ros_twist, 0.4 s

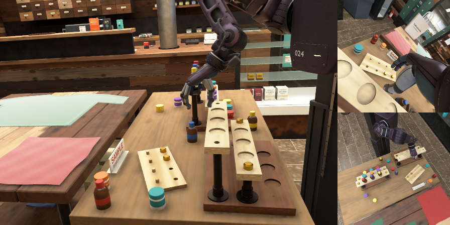R 430 -91 219, -1 -1 -100, 90 -44 0, 46, tips 12 10 104, 20 69 105, 6 69 105, -8 34 56, -18 33 50. Base. Camera 788 584 477, -34 -88 -34, -92 39 -7

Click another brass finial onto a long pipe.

twist: {linear: {x: 0.124, y: -0.146, z: -0.045}, angular: {x: 0.02, y: 0.00, z: 0.38}}
gripper: {position: 0.044}
thumb: {thumb_x: 0.000, thumb_y: -0.004, thumb_z: 0.001}
index: {index_x: 0.000, index_y: -0.002, index_z: 0.000}
middle: {middle_x: 0.000, middle_y: -0.001, middle_z: 0.000}
ring: {ring_x: -0.002, ring_y: 0.000, ring_z: 0.000}
little: {little_x: 0.000, little_y: 0.001, little_z: 0.001}
cmd_vel: {linear: {x: 0.000, y: 0.000}, angular: {z: 0.000}}
